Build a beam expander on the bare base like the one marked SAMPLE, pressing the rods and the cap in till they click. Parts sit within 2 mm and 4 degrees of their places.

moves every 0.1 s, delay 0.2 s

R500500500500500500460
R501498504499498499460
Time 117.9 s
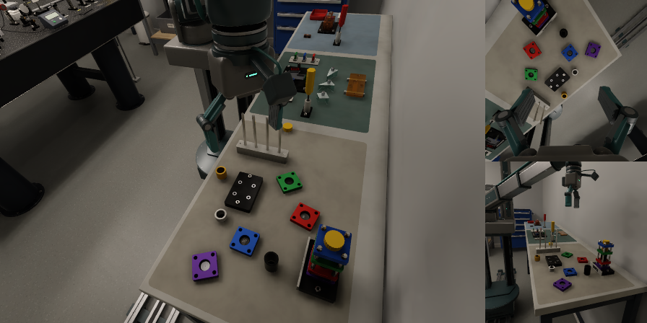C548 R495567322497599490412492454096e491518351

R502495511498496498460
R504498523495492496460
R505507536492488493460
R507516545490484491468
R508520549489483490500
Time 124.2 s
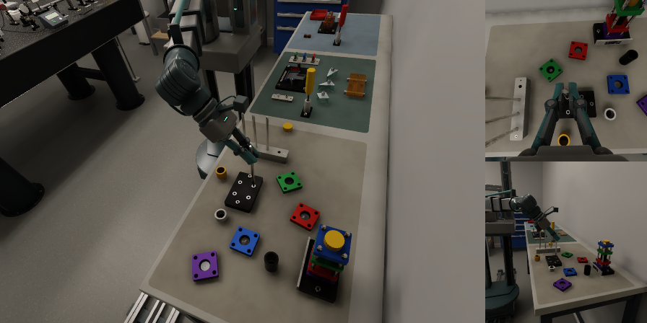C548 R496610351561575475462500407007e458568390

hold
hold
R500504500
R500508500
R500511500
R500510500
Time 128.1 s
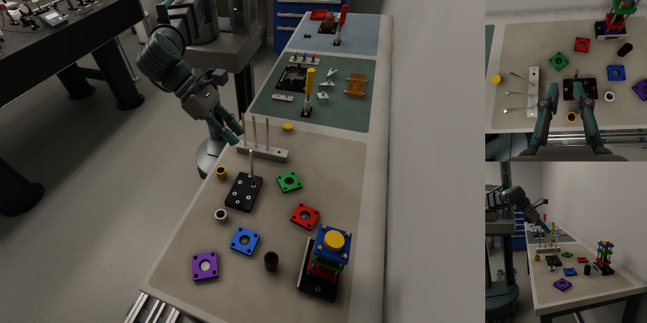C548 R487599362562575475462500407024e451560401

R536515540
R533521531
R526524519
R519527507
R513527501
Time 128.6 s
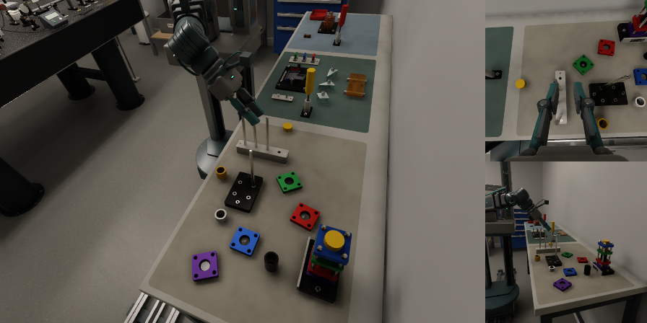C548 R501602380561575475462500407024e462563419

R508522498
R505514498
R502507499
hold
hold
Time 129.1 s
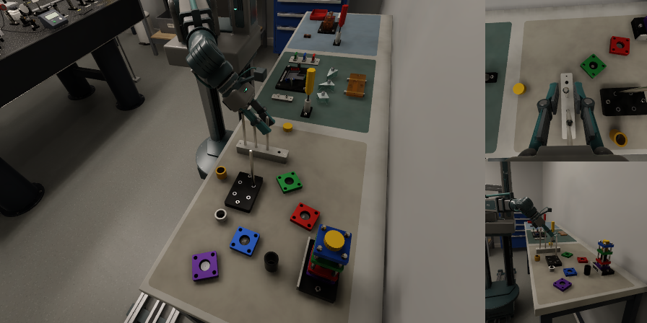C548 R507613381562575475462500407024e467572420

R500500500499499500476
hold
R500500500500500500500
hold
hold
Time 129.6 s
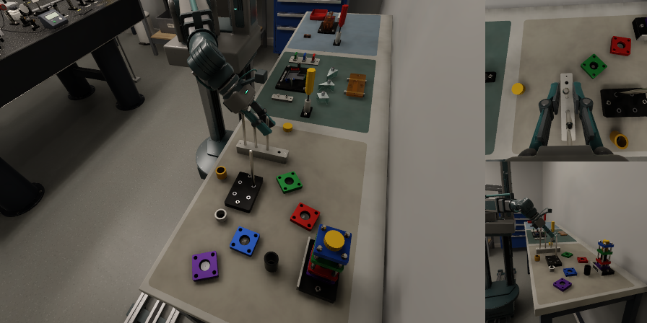C548 R507614381562575475463500407016e467572420

hold
hold
hold
R500490500
R500480500
R500470500
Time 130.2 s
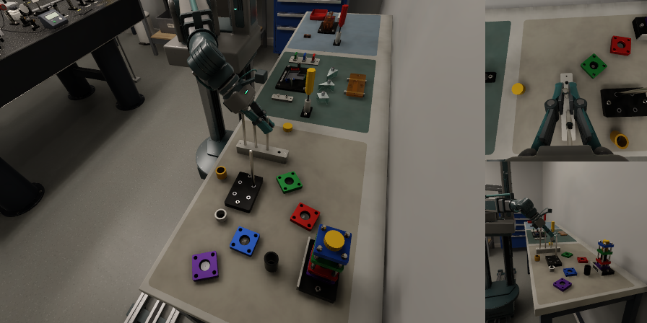C548 R507613381562575475463500407007e467572420

R502466498
R506465488
R512467476
R519477461
R523487452
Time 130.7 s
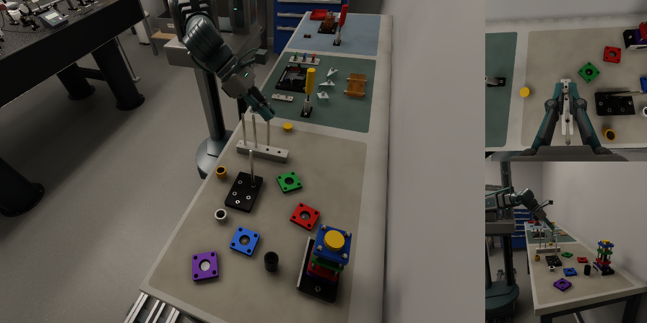C548 R508600379561575475463500407007e468562419

R519496446
R509500445
R489501449
R470502455
R455505463
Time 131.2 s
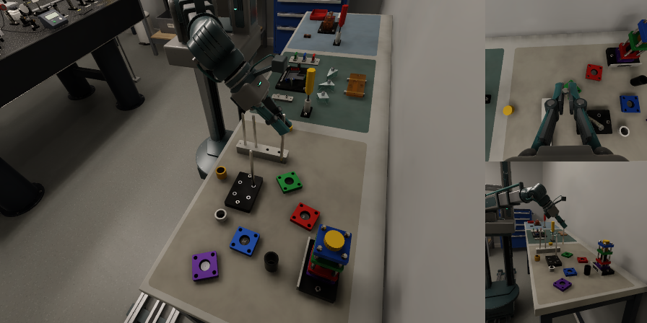C548 R515595357562575475463500407007e474557398

R449509470
R455518478
R465526485500500501500
R479528492
R491525496
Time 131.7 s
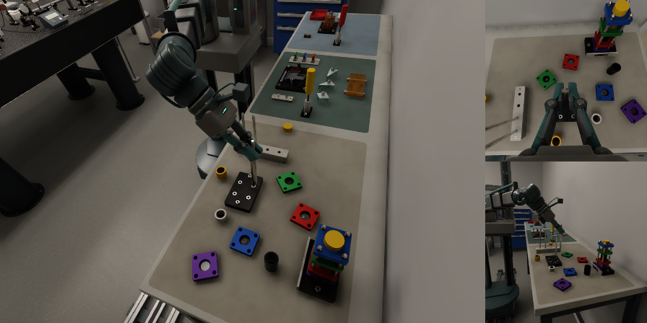C548 R496600343562574475463500407007e459559382

R498520499
R500516500
R500512500
R500509500
hold
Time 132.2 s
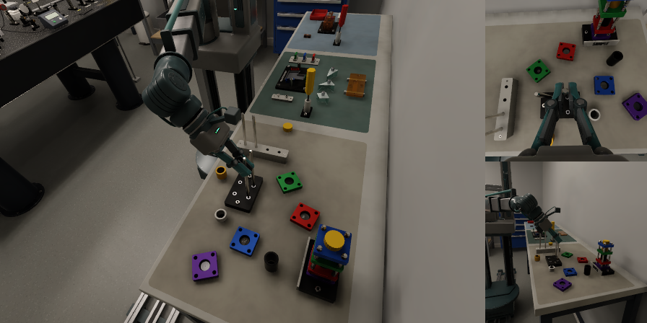C548 R492610342561575475463500407007e455568381

hold
hold
R500503500
R500507500
R500508500
R500507500
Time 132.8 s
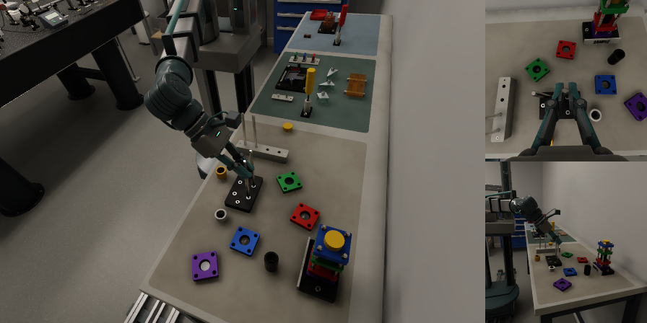C548 R492612342561575475463500407007e455570381

R500507500
R500508500
hold
hold
R500503500
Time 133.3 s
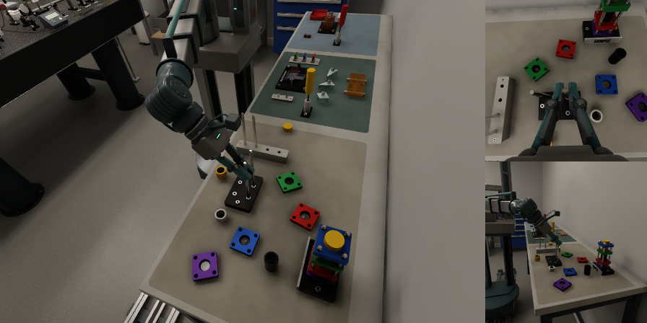C548 R492613342562574475463500407007e455572381

R500499500
hold
R500498500
hold
hold
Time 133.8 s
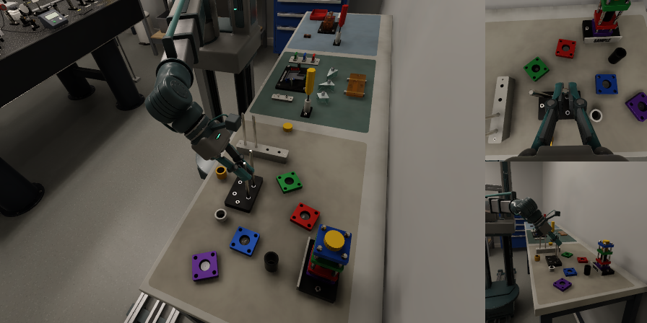C548 R492613342561575475463500407007e455572381

R500498501500500500517
hold
hold
hold
R500501499
hold
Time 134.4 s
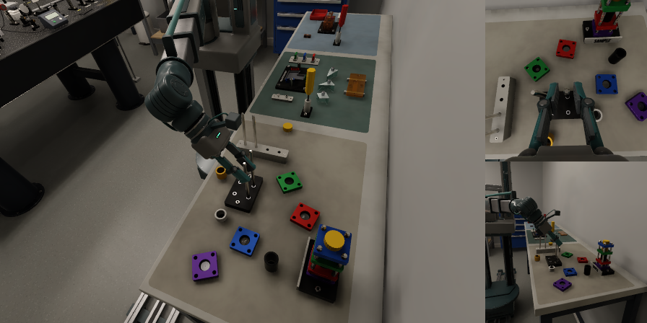C548 R492613342561575475463500407024e455571381

R496495502
R488486505
R479474512
R472464521
R474463532
R482468542
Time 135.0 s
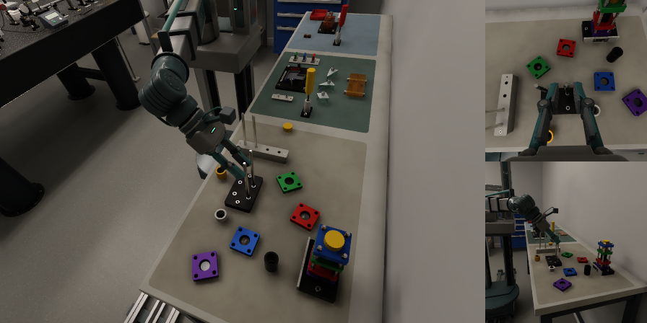C548 R488608343561575475463500407024e452567382

R495480551
R509493557500500499500
R519504560
R525511560
R526517554
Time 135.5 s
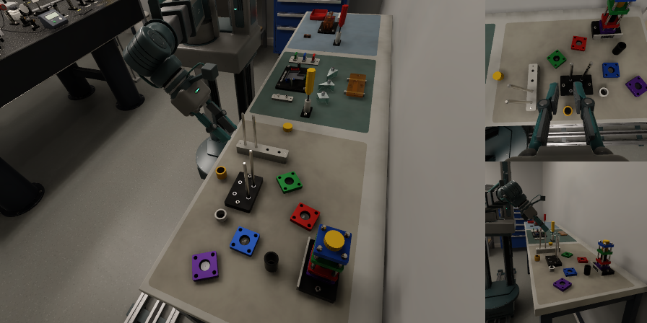C548 R483597362561575475463500407024e447558401

R526521546
R522526531
R518529515
R513529503
R509523497
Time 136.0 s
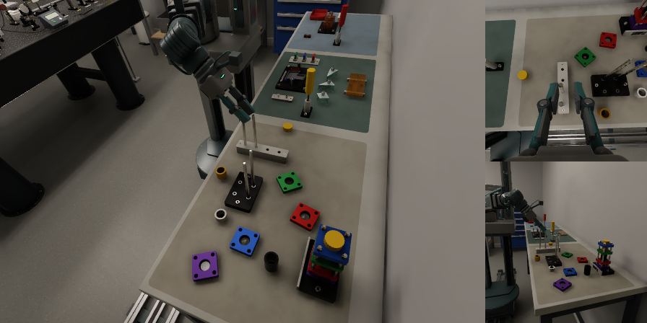C548 R495604385562574475462500407024e456565424

R505515497
R502507499
hold
hold
R500500500500500500476
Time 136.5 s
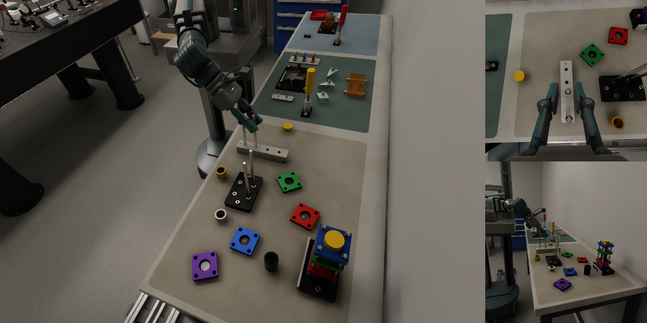C548 R498613385562574475463500407024e460572424

hold
hold
hold
hold
hold
hold
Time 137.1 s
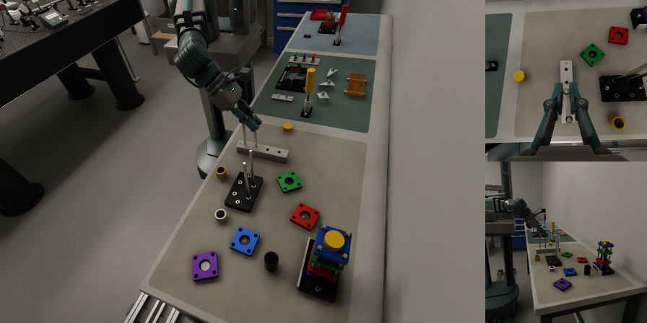C548 R499613385562574475463500407007e460572424

hold
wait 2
R500490500
R500480500
R500471499
R498470495
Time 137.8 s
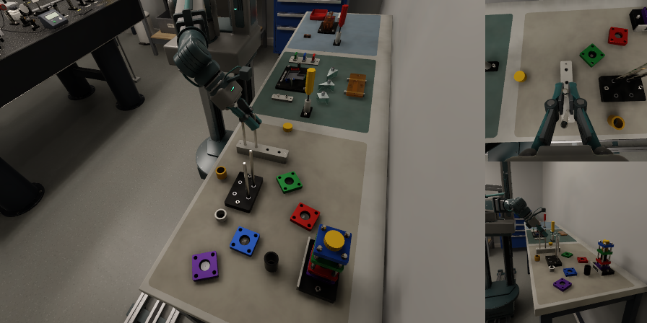C548 R499612385562574475463500407007e460572424

R493476480
R486485463500500500500
R481494449
R479500442500500501500
R479505443
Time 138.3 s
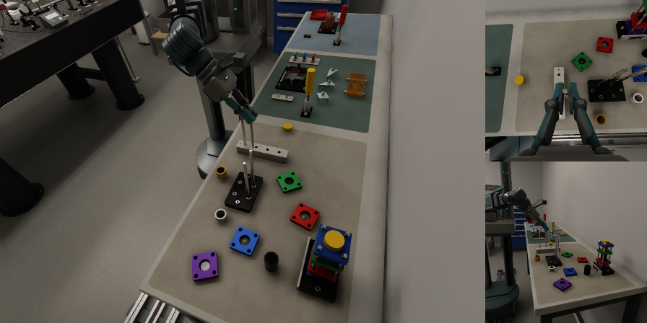C548 R495601377562575475463500407007e458563418

R481510449500500501500
R487515465500500501500
R493518482
R498518494
R499516499
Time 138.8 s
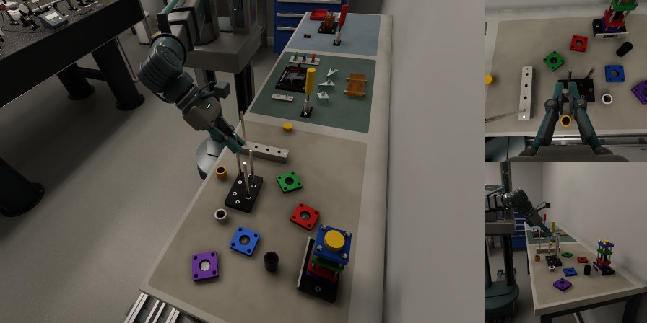C548 R487605355561575476463500407007e451564395

R500512500
R500508500
R500505500
hold
hold
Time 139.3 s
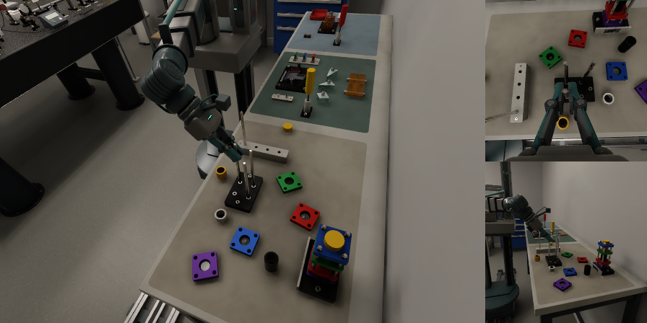C548 R486611355561576475463500407007e451569394

hold
R500504500
R500507500
R500508500
R501506500
R500507500
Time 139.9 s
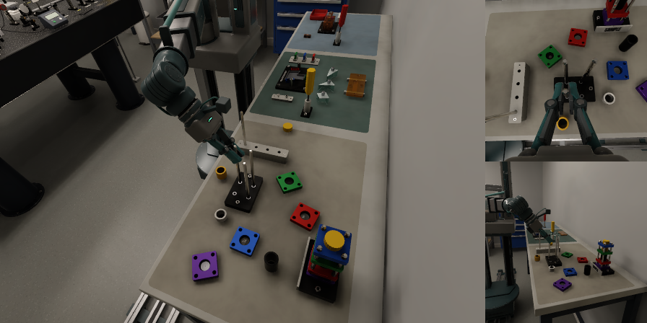C548 R486613355561576475463500407007e451571394

R501507500
R501507500
hold
R500503500
R500499500
hold
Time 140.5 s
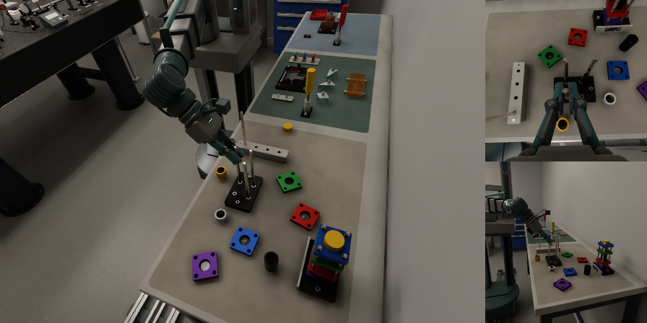C548 R486613355561575475463499407007e450572394

R500498500
hold
hold
R500498501500500500517
hold
hold
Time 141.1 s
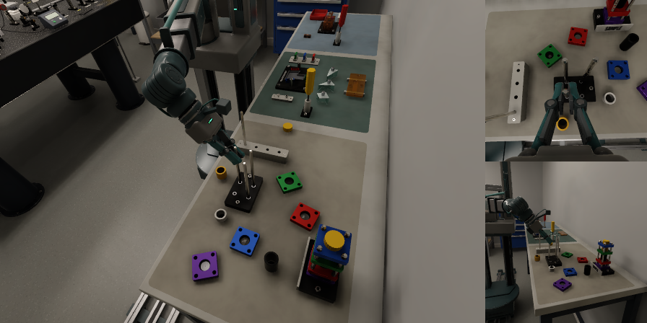C548 R486613355561576475463500407007e451571394

R500500500
hold
hold
R497496501
R490488504
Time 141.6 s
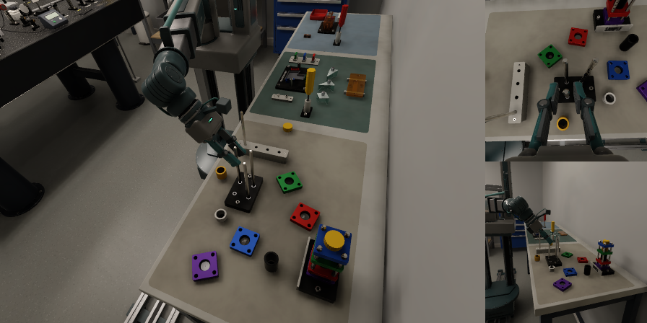C548 R486613355561576475463500407024e451571394

R481478510
R471469517
R468468526500500499500
R471476537
R482487546
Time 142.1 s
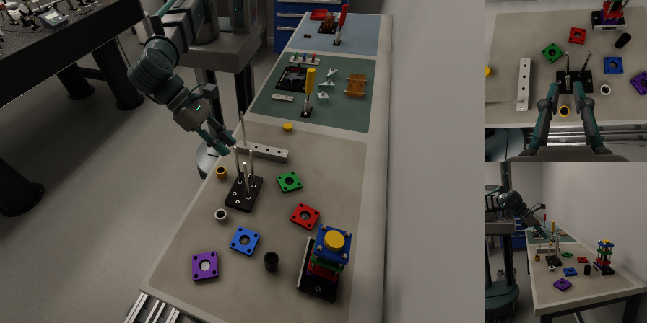C548 R479604359561576475463500407024e446565397

R497497553
R514502553
R529506549
R534510539500500499500
R532517527
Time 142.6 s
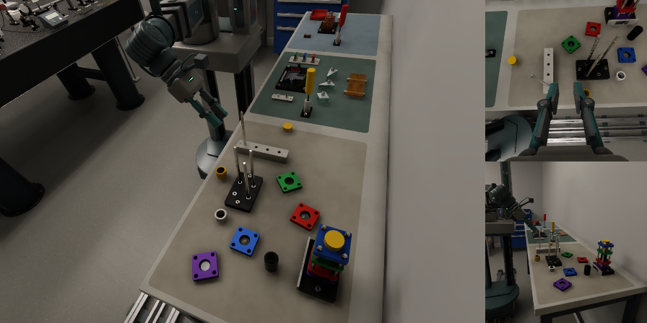C548 R477600380561575475463500407024e441561417

R525523514
R518527504
R512525499
R507519497
R504512498
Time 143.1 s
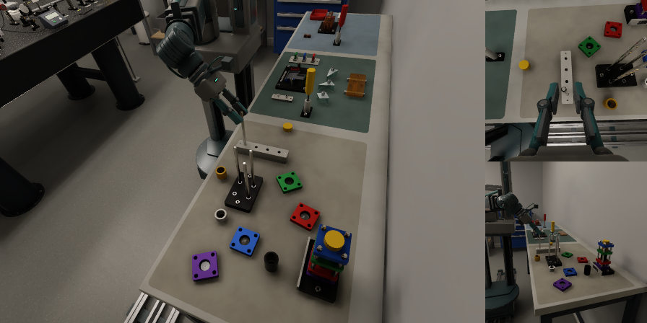C548 R489609389562574475463500407024e451568428

R503506499
hold
hold
R500500500500500500476
hold
hold
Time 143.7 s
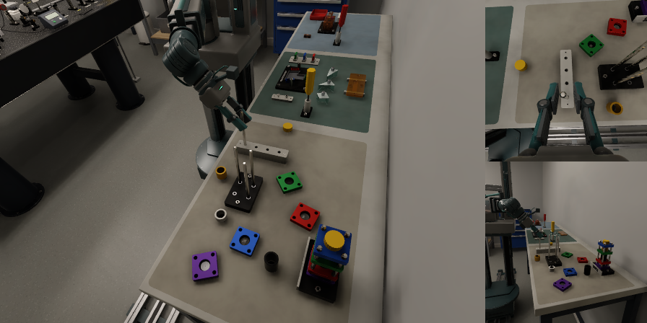C548 R491613388562574475463500407024e453572427

hold
hold
hold
hold
hold
